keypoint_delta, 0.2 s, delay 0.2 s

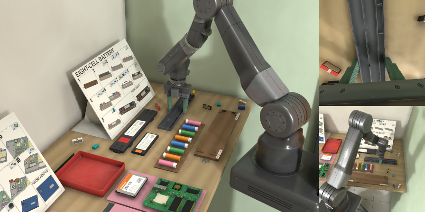R 74 826 1460, 0 100 0, 92 0 -38, 58. Base. Camera 842, 0 49 87, 100 1 0

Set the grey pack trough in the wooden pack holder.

R507461493507500494491501506
